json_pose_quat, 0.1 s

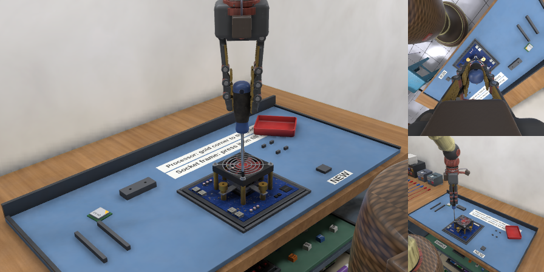R 422 163 255, 1 0 -100, 53 85 1, 31. Camera -304 622 596, 80 -41 -43, -48 -88 -4
{"arm": {"position": [0.422, 0.163, 0.255], "rotation": [0.003, 0.276, 0.961, 0.002], "gripper": 0.031}}

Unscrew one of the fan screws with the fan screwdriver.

{"arm": {"position": [0.421, 0.163, 0.253], "rotation": [0.002, 0.027, 1.000, 0.002], "gripper": 0.022}}
